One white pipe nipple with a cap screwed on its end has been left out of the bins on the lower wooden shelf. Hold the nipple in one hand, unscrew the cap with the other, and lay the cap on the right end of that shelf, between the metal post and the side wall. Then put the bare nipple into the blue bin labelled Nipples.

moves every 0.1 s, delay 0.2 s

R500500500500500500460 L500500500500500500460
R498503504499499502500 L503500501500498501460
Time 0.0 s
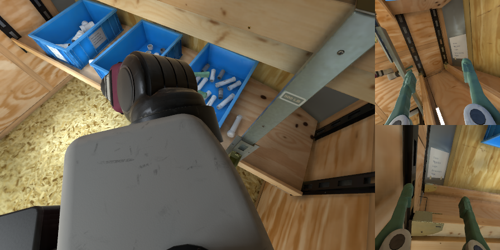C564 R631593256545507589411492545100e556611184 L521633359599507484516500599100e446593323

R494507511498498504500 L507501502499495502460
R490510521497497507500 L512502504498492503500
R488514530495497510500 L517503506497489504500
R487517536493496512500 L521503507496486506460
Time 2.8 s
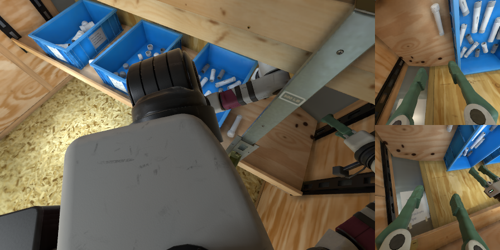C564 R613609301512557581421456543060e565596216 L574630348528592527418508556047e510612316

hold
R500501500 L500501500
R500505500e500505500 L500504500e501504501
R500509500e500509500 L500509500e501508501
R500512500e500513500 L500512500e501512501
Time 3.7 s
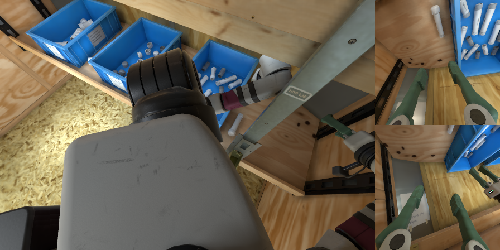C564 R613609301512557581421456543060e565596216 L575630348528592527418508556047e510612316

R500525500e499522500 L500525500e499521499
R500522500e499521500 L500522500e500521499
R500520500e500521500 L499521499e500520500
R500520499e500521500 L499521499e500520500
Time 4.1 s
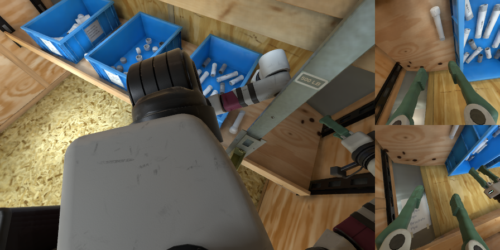C564 R613611301512557582421456543060e564597216 L575632348528592527418508556047e510613316

R500519499e500520500 L500519500e501519501
R500520500e500520500 L500519500e501519501
R500519500e500520500 L500519500e501519501
R500520500e500520500 L500520500e501520500
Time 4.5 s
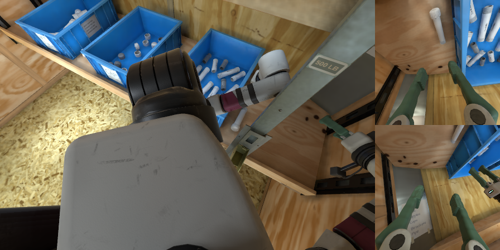C564 R613611301512557582421456543060e564597216 L575632348528592527418508556047e510613315

R500519500e500520500 L500520500e501520501
R500520500e500521500 L500521500e501520501
R500520500e500521500 L500520500e501520501
R500521500e500521500 L500520499e501520501
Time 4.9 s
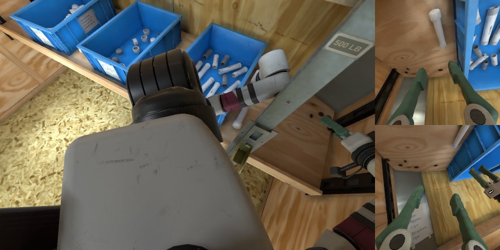C564 R613611301512557582421456543060e564597216 L575632348528592527418508556047e510613316

R500521500e500521500 L500521499e500520500
R500520500e500521500 L500520500e500520501
R500521500e499521500 L499521500e500520501
R500520500e500521500 L500520500e501520501
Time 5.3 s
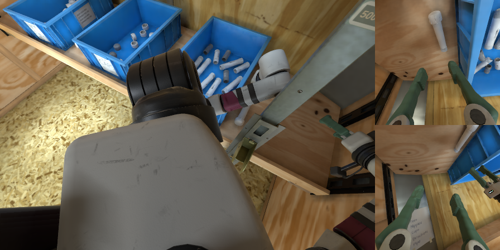C564 R613611301512557582421456543060e564597216 L575632348528592527418508556047e510613316

R499520499e499521500 L500520500e501520501
R500520499e500521500 L500520500e501520501
R500520500e500521500 L500520500e500520501
R500520500e500520500 L500520500e501520501
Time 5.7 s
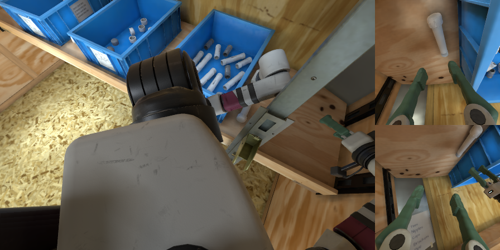C564 R613611301512557581421456543060e564597216 L575632348528592527418508556047e510613316

R500520500e500520500 L500520500e500520500
R500521500e500520500 L500521499e500520500
R500520500e500520500 L499521499e500520500
R500518500e500520500 L499518500e501519501
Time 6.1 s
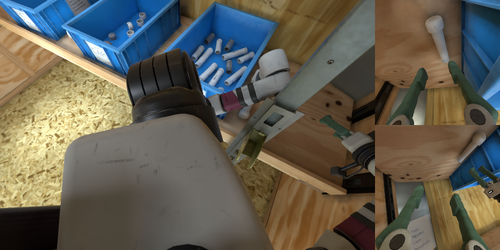C564 R613611301512557581421456543060e564597216 L575632348528592527418508556047e510613315

R500514500e501519500 L500514500e502518503
R500511500e501515500 L500510500e503514503
R500507500e500509500 L500506500e501508502
hold
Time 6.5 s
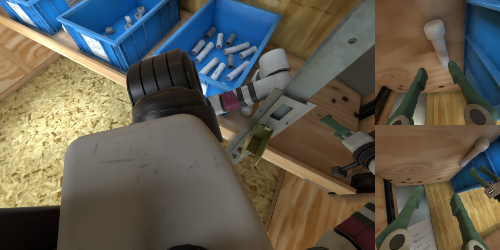C564 R613609301512557582421456543060e565596216 L574630348528592527418508556047e510612316

L500501500
hold
hold
R500499500
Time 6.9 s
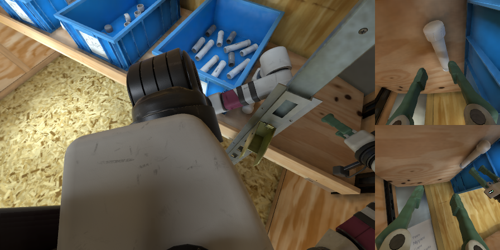C564 R613609301512557582421456543060e565596216 L575630348528592527418508556047e510611316

R499493502 L500501503502499502500
R498486506499499501500 L501503507504498504500
R497478510497499502500 L503512511505497505500
R496472512497499503500 L504523514506497506500
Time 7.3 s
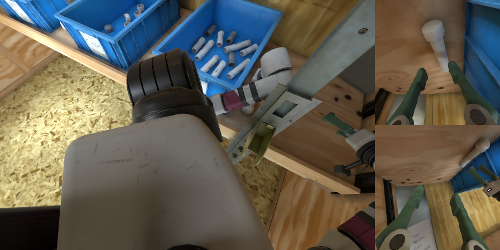C564 R612606302511557581421455542060e566594217 L575630350525592530417504555047e512611316

R495470512497499503500 L503528513505497505500
R495472510497499502500 L501528509504498503500
R495479507498499501500 L499523506
R496486504499499501500 L499518503
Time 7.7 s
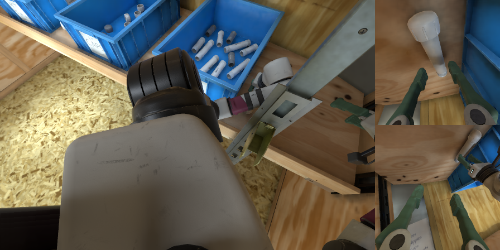C564 R610593307508561579422455544060e571584222 L576642355516591537415494552047e515612312

R498493502 L500513501
L500509501500500500460
L500506501500500500460
R500500500 L500504500500500500460
